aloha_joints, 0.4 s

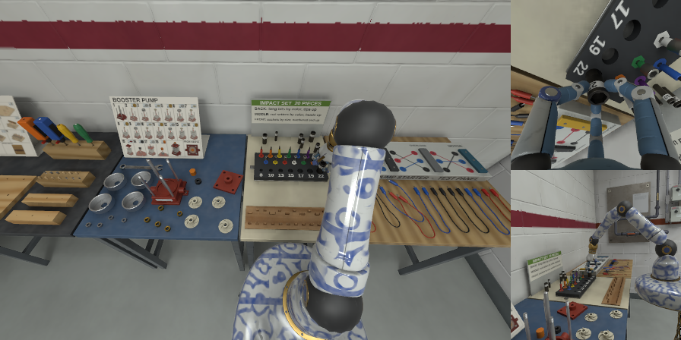R joints 5 37 -15 97 18 36 -37, 584 -141 77, 21 -3 -98, 97 14 20, 26, tips 0 -19 146, 20 11 146, -18 11 146. Torso joints 538. Base. Camera 17 153 727, 63 2 -78, 3 -100 0
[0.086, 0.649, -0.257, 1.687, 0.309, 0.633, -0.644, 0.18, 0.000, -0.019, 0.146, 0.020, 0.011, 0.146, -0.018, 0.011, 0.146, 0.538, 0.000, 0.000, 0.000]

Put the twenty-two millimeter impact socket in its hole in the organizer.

[0.091, 0.661, -0.250, 1.691, 0.313, 0.616, -0.649, 0.08, 0.000, 0.003, 0.134, -0.008, -0.006, 0.127, 0.009, -0.003, 0.129, 0.538, 0.000, 0.000, 0.000]
